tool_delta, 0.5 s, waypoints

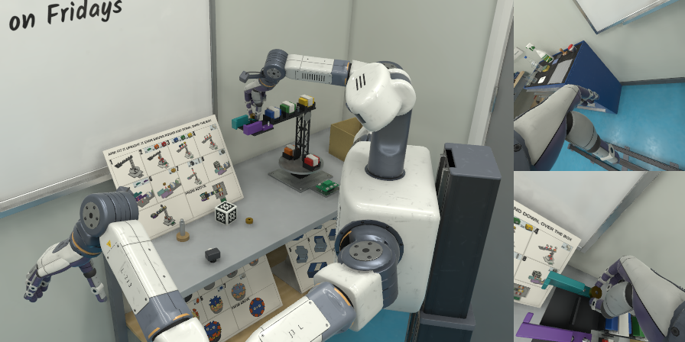R -2 747 1736, 0 100 0, -52 0 86, 9, tips 13 29 125, 16 62 125, 7 44 74, -10 41 66, -22 41 60. L -332 707 814, 0 100 0, 98 0 -19, 96, tips 15 12 123, 21 -106 124, 4 -106 125, -13 -107 122, -28 -104 102. Base. Camera 1039, 1 48 87, 100 -1 0

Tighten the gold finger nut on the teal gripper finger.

R500500499500500500505t489498500i510504501m500500500l500500500 L500500500 B500501500
